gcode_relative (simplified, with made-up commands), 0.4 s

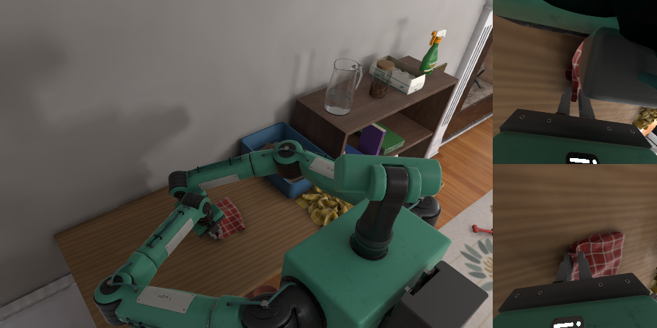R 680 32 30, 1 -36 -93, 0 -93 36, 14. L 569 38 31, 0 -37 -93, 0 -93 37, 15. Base. Camera -177 554 1158, 57 -49 -66, -62 -78 4

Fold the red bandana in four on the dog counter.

T1 G91 G1 X-0.2 Y11.7 Z13.0 A5.3 B-0.1 C-1.0 S23.8
T2 G91 G1 X1.3 Y18.3 Z14.1 A4.2 B-0.2 C-1.5 S25.5
